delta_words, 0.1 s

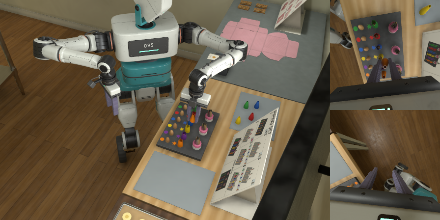R -228 1047 1040, 0 100 0, -53 0 85, 57. L 157 1103 1029, 0 100 0, 92 0 -39, 26. Base. Camera 1223, 1 71 70, 100 -2 0

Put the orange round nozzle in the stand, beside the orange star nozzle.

R right 0 tipaway 0 L left 47 down 1 near 24 tipaway 0 close 26 B500500500
